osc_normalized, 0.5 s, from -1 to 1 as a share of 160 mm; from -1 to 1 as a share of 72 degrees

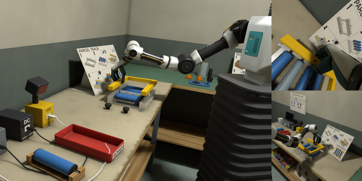R 603 -422 99, -19 2 -98, 88 -44 -18, 24, tips 17 25 125, 20 64 125, 4 64 125, -12 63 121, -27 60 109. Base. Camera 835 902 479, -24 -92 -30, -97 22 10

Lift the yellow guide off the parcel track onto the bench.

[0.001, 0.000, 0.061, 0.000, 0.000, 0.000, 0.80, -0.003, 0.006, -0.002, 0.002, 0.008, 0.004, 0.000, 0.007, 0.002, 0.000, 0.000, 0.000, 0.000, -0.006, 0.000, 0.000, 0.000, 0.000]
